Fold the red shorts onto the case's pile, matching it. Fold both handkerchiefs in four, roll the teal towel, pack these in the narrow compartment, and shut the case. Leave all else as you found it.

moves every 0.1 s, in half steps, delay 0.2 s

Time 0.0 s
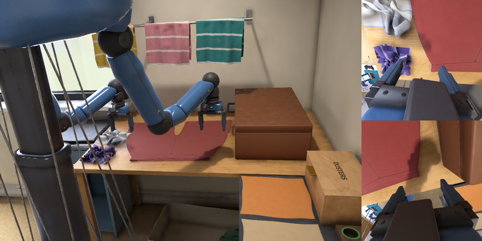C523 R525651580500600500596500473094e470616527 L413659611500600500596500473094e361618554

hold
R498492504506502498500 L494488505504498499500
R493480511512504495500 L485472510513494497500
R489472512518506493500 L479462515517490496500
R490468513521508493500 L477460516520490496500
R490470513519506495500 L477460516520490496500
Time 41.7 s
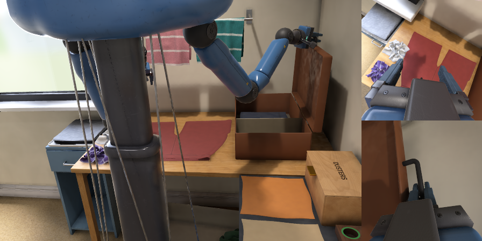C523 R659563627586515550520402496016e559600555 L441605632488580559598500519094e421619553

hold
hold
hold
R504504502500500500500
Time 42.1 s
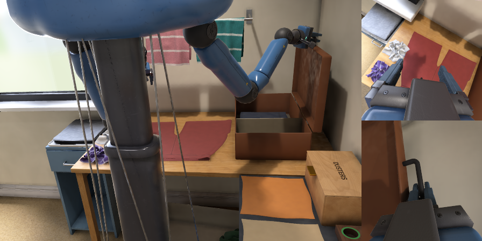C523 R658563627586515550519402496016e559600555 L441605632488580559598500519094e421619553

hold
hold
hold
hold
R500500500
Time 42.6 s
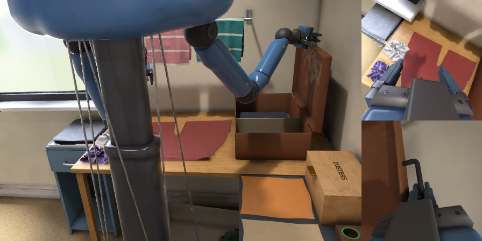C523 R658563627586515550519402496016e559600555 L441605632488580559598500519094e421619553

hold
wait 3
R500508503498500501496
R498516504497502503510
R498518504497502503508
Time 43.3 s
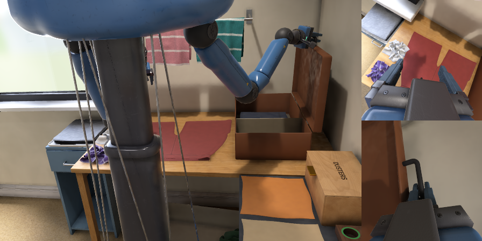C523 R658563627586515550519402496016e559600554 L441605632488580559598500519094e421619553

R497518503
R485516494
R472502485497500500500
R462502477
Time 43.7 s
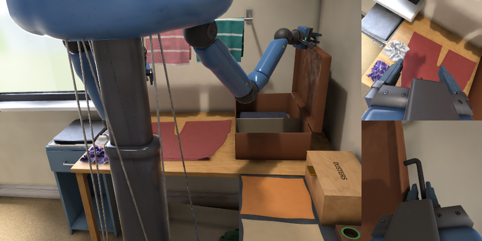C523 R657564627586516549520402497026e558601554 L441605632488580559598500519094e421619553

R459500472498500501500
R457506470499502506500
R456512475500502510506
R454524476500504513500
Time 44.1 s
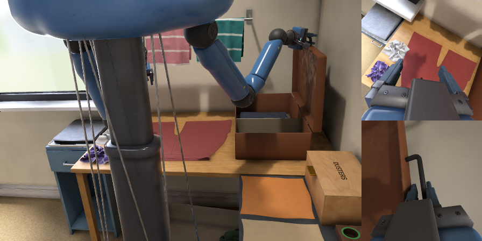C523 R649564624586517549521402498025e553605552 L441605632488580559598500519094e421619553

R452536477501504517512
R451552478499504524500
R452568480499506530519
R452582480497506534500
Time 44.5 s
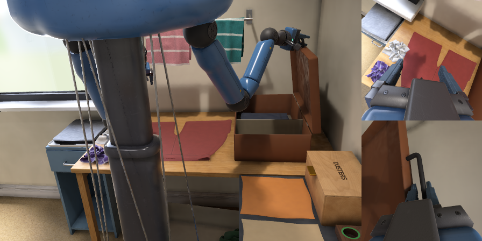C523 R638565619586522547528404495024e548608550 L440605632488580559598500519094e421619553

R458596480496504539526
R463616481493504545500
R523514502500500503500 B500500500
hold
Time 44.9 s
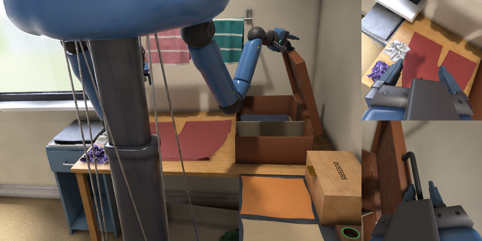C523 R625565617586526544534406489044e543610550 L438605631489580559598499519094e420619552

hold
R511524504496496511489
hold
hold
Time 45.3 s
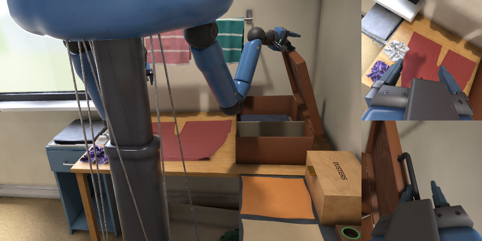C523 R628564616587524543532406487047e544610550 L442605632488580560598500519094e421619553

R508520504
R508512504
hold
hold
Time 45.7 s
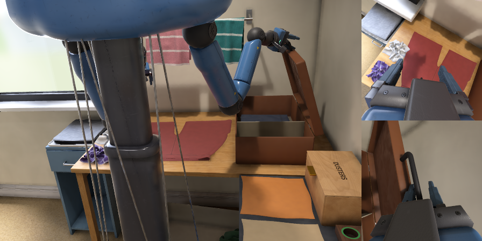C523 R628565617587525542533406488035e543610550 L441605632488580559598500519094e421619553

R498508507497496500500
R496506511496494495500
R497504515496492493503
R497502518495492491500
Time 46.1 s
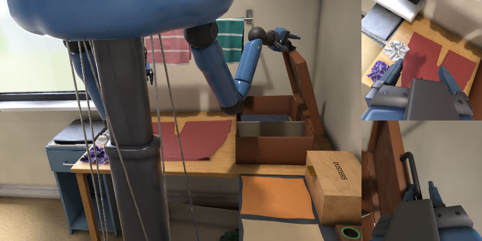C523 R628565617587524542531405490036e543610550 L441605632488580559598500519094e421619553

R495504519495494491500
R497502521497494490500
R495502519497494490500
R496500517495494488500
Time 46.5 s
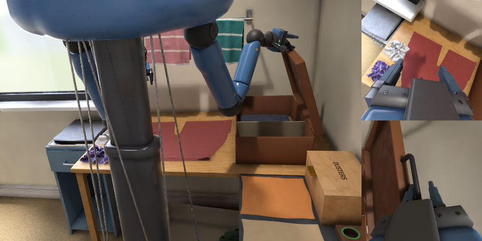C523 R627564619588518545523403494038e541611549 L441605631488580559598500519094e421619553

R495496512497494487500
R495494509497494487500
R494494508497496487500
R494494508495496488500
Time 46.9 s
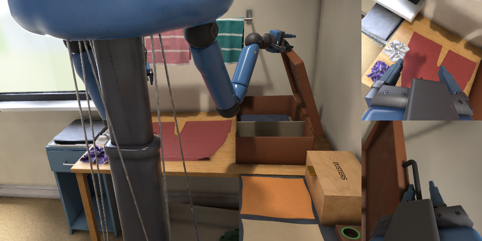C523 R625564622587511548514401498038e539612548 L441605632488580559598500519094e421619553

R495496507496498493500
R498498504499498496500
hold
hold
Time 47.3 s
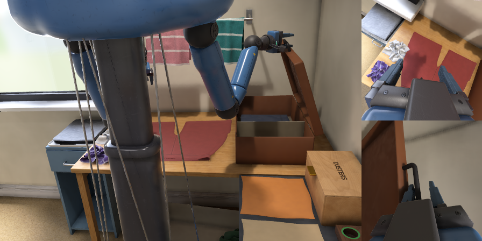C523 R624563624587506549507400501038e538613547 L441605632488580559598500519094e421619553

R499500498500500500497
R500500500500500500496
R500500500
hold
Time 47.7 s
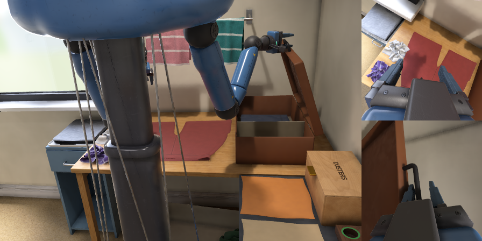C523 R624563624587506550506400501038e538613547 L441605632488580559598500519094e421619553

R500500500500500500497
hold
R499500498500500500497
R499502498
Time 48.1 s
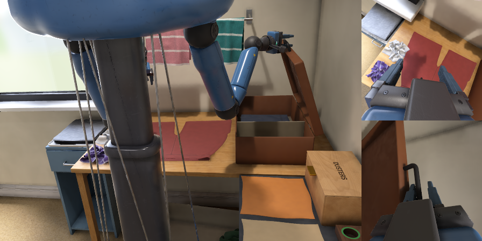C523 R625563624586506550506400501032e538613547 L441605632488580559598500519094e421619553

R499502498500502500497
R499504498
R497504500500500500497
R497506500
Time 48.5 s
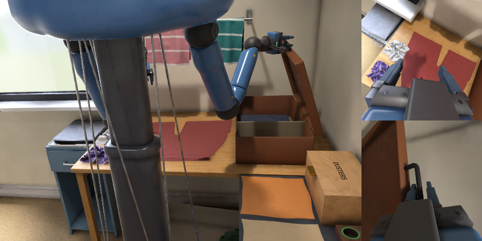C523 R625564624587506549506400501026e538613547 L441605632488580559598500519094e421619553

R499506498500500500497
R500506500
R500502500500500500497
R500500500
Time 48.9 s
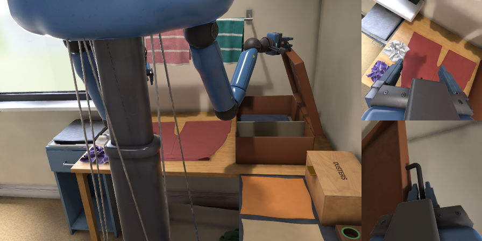C523 R624565624587506549506400501020e537614546 L441605632488580559598500519094e421619553

R500500500500500500497
hold
hold
R503500500
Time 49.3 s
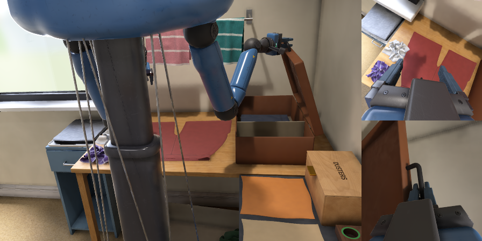C523 R624565624587505549506400501016e537614546 L441605632488580559598500519094e421619553

R507500499
R512498498
R513498497
R513496497
R512496498
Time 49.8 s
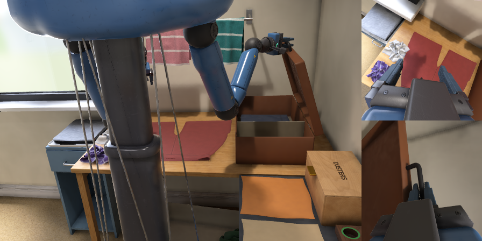C523 R626565624587506549506400501016e538613546 L441605632488580559598500519094e421619553

R510496497
R510496497
R512496498
R512496498
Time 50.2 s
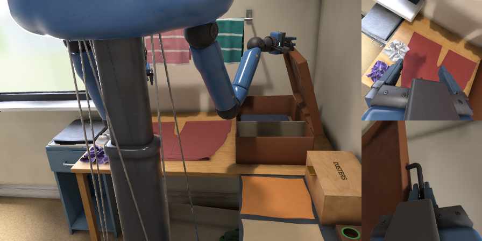C523 R628564623587506549506400501016e540613547 L441605632488580559598500519094e421619553

R512496498
R510496497 L500500500
R510498497
R510496497
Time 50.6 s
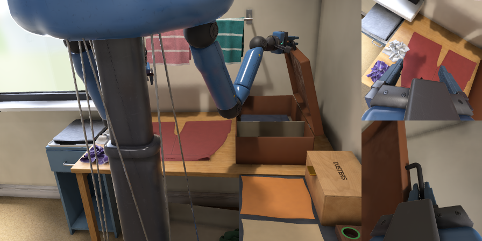C523 R631564623587506549506400500016e541612547 L441605632488580559598500519094e421619553

R510498497
R512496498
R512496498
R510498497
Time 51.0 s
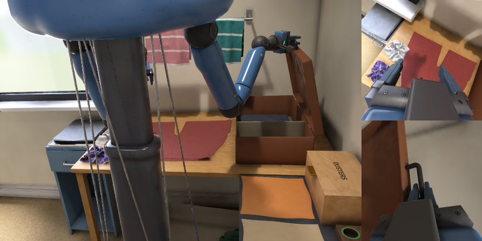C523 R633563622587506549506400501016e542612547 L441605632488580559598500519094e421619553

R510498497
R510498497
R510496497
R513496497
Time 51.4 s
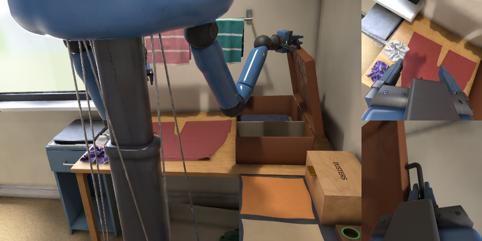C523 R636563622587506549506400501016e544611548 L441605632488580559598500519094e421619553

R513496497
R510498497
R509498498
R509498498
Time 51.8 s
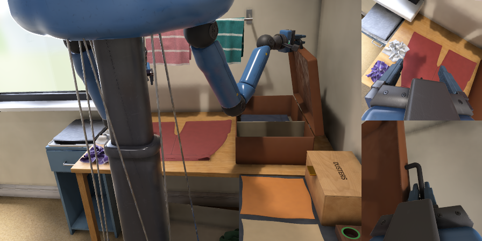C523 R638562622587506549506400500016e545610548 L441605632488580559598500519094e421619553

R510498497
R513498497
R513498497
R510498497
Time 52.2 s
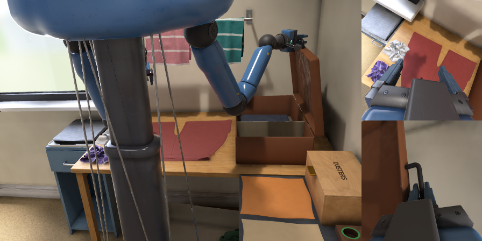C523 R641562621587506549506400500016e547610548 L441605632488580559598500519094e421619553

R509498498
R510498497
R510498497
R510498497
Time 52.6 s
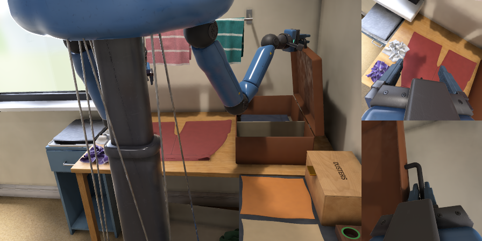C523 R643562621587506549506400500016e548609548 L441605632488580559598500519094e421619553

R510498497
R510498497
R510498497
R510498497
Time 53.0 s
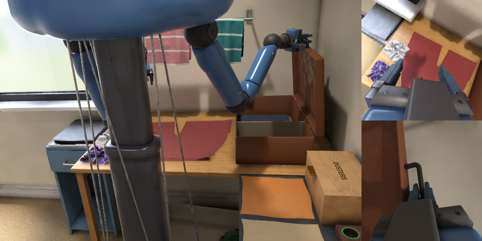C523 R645562621587506549506400501016e549608548 L441605632488580559598500519094e421619553

R510498497
R510498497
R510498497
R510498497
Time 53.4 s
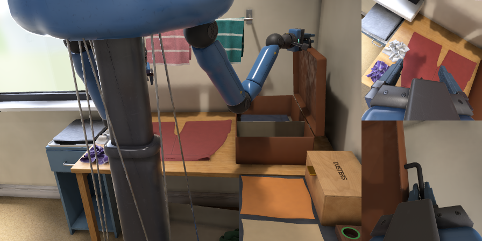C523 R648562620587506549506400500016e551608548 L441605632488580559598500519094e421619553

R510498497
R510498497
R510498497
R510498497
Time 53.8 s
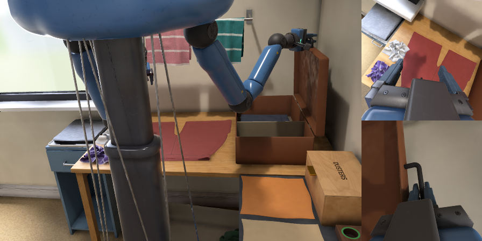C523 R650562620587506549506400500016e552607548 L441605632488580559598500519094e421619553

R510498497
R510498497
R510498497
R510498497
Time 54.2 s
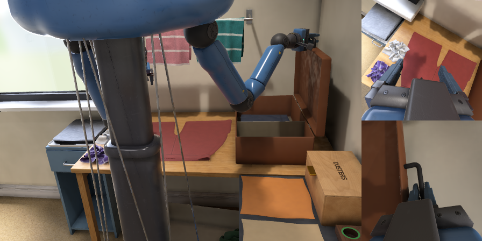C523 R653562619587506549506400500016e553606548 L441605632488580559598500519094e421619553

R510498497
R510498497
R510498497
R510498497
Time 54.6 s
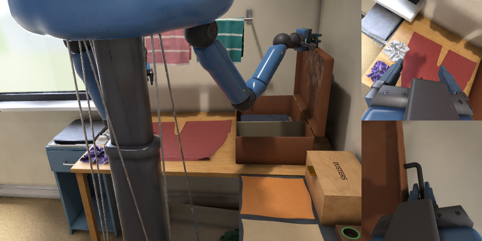C523 R656562619587506549506400500016e555606548 L441605632488580559598500519094e421619553

R509496498
R506496498
hold
hold
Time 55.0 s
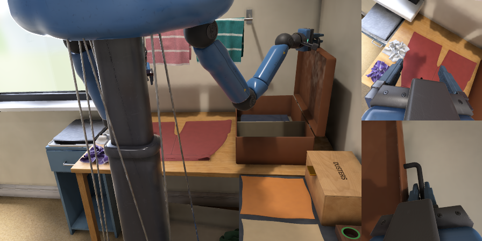C523 R657562619587506549506400500016e556605548 L441605632488580559598500519094e421619553

R502496499500500500509
hold
hold
R502494499
hold
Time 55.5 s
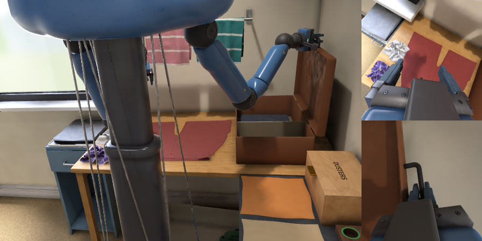C523 R657562619587505549506400500022e556605549 L441605632488580559598500519094e421619553

hold
hold
hold
R499500498
R495498497
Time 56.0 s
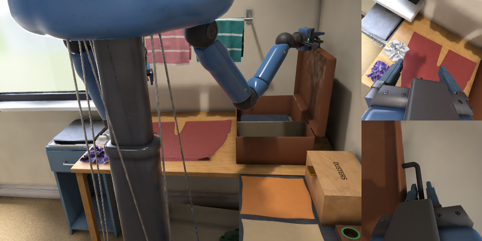C523 R657561619587506549506400500025e556605549 L441605632488580559598500519094e421619553

R491498495
R489498493
R489498493
R491498495
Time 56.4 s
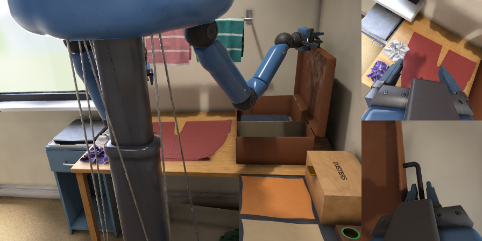C523 R656561617587506549506400500025e555606548 L441605632488580559598500519094e421619553

R491498495
R491498495
R489500493
R489500493
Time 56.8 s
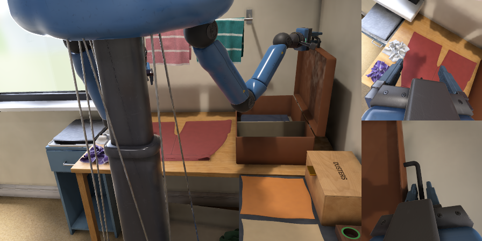C523 R654561616587506549506400500025e554607547 L441605632488580559598500519094e421619553

R491498495
R491498495
R491498495
R489498493
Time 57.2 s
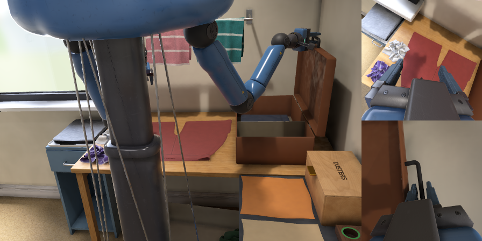C523 R652561615587506549506400500025e552608546 L441605632488580559598500519094e421619553

R489498493
R491500495
R491498495
R489498493
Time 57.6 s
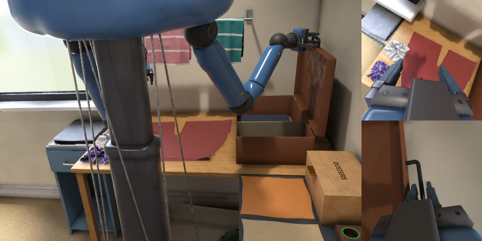C523 R649561614587506549506400501025e551609546 L441605632488580559598500519094e421619553

R491498495
R491498495
R489498493
R489500493
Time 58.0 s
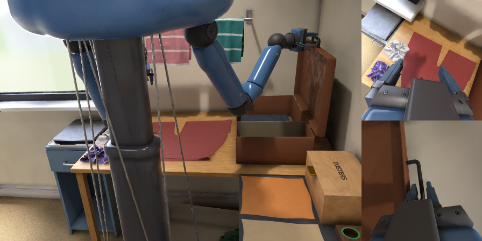C523 R647561613587506549506400500025e550609545 L441605632488580559598500519094e421619553

R491500495
R491498495
R491498495
R489498493
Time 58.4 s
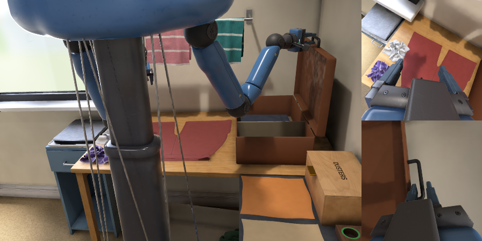C523 R645561612587506549506400500025e548610544 L441605632488580559598500519094e421619553

R491498492
R492500494
R491500495
R489498493
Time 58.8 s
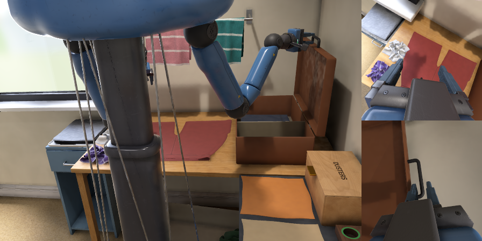C523 R643560610587506549506400500025e547611543 L441605632488580559598500519094e421619553

R489498493
R491498495
R491498495
R491498495
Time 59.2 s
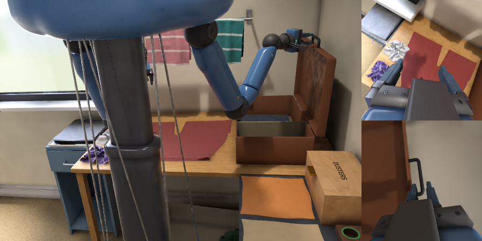C523 R641560609587506549506400500025e546612542 L441605632488580559598500519094e421619553

R491500495
R489500493
R489498493
R491498495
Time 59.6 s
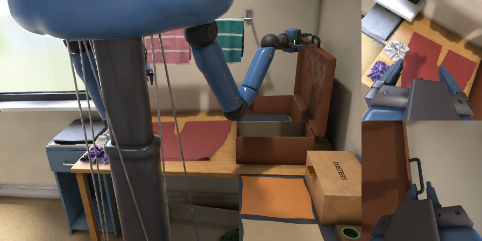C523 R639560608587506549506400500025e545613541 L441605632488580559598500519094e421619553

R491498495
R493500498
R497500500
hold
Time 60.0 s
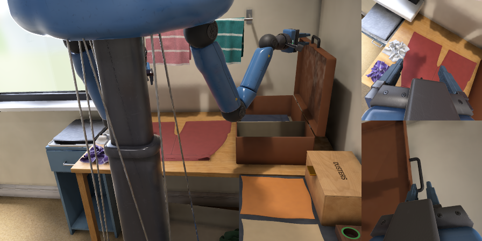C523 R637560607587506549506400500025e543614541 L441605632488580559598500519094e421619553

hold
R479510497500502510505
R456522495502504522511
R448526497500506526500
R448524497500506526516
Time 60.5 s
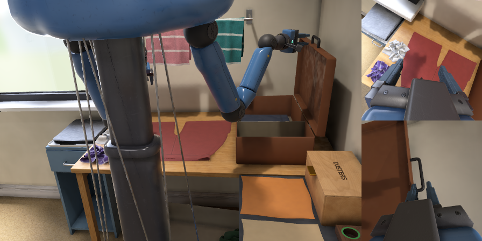C523 R634562606587510549512401500025e542614541 L441605632488580559598500519094e421619553

R449526495500506526500
R454530494500506526508
R458532496502506524500
R459532498502504524504
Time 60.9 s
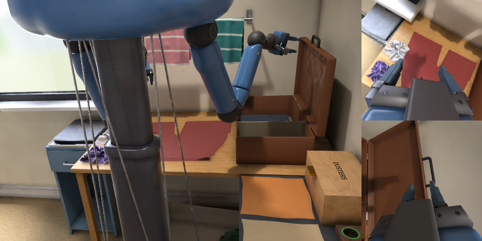C523 R622568605585527545531405499047e538615542 L441605632488580559598500519094e421619553

R463534497500504526500
R469538497500506526504
R475542498502506527500
R477544498500506528504
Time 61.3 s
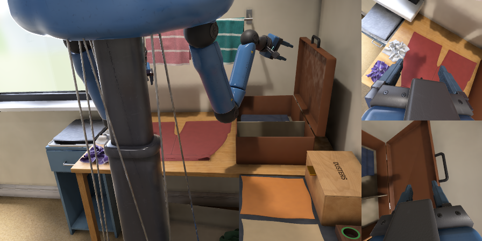C523 R614575604581542542548412496055e536615543 L441605632488580559598500519094e421619553

R479544497500506528500
R479544497502506527505
R480546498502506527500
R480544498502506527504
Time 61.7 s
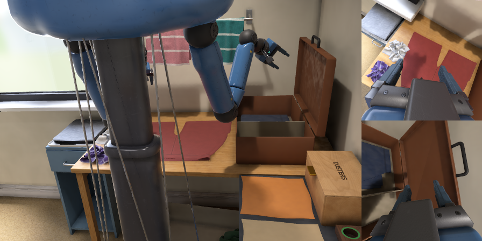C523 R608585604572558538565424492064e536615543 L441605632488580559598500519094e421619553

R479544497502506527500
R479544497500506526504
R480544498500506526500
R477544498502506527504
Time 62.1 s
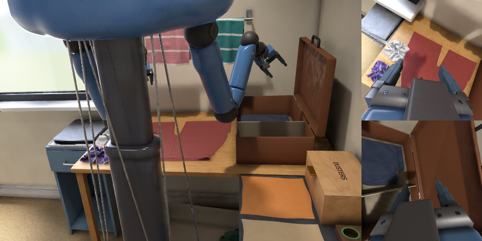C523 R604595603560571536578439488072e536615542 L441605632488580559598500519094e421619553

R477544498502504527500
R477544498502504527505
R477542498502506527500
R477542498500506528504
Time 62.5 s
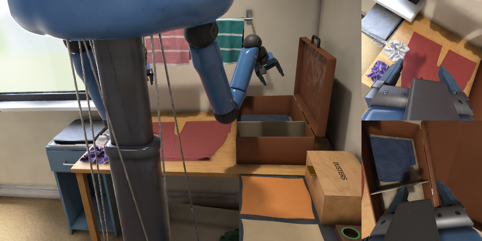C523 R599605603546582535589456484081e536616541 L441605632488580559598500519094e421619553

R477542498502506527500
R477542498502506527504
R477542498502506527500
R477542498502506527505
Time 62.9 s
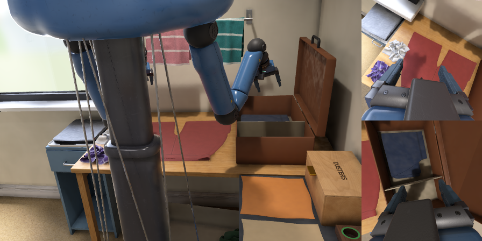C523 R594615603530589533595476480089e537616539 L441605632488580559598500519094e421619553

R476542499502506527500
R479538499500506526500
R487522497500502516500
R496506498
